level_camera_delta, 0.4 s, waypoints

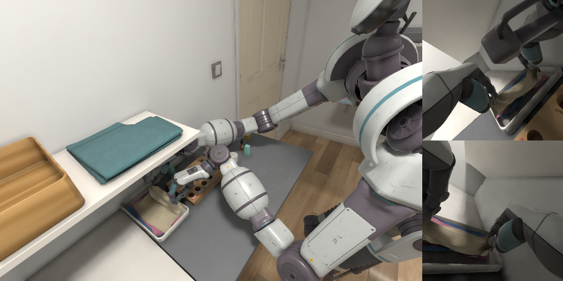R -333 652 644, -43 87 -25, -76 -50 -42, 0, tips 21 55 151, 29 67 153, 6 67 153. L -199 648 540, -42 87 -24, 76 49 42, 0, tips 21 -54 150, 30 -67 153, 5 -68 153. Base. Camera 755, -5 57 82, 100 9 0

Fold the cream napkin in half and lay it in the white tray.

R485501485496500509500t502508497i500493497m500498499 L485501485496500508501t502492497i500506498m500501499 B499500500
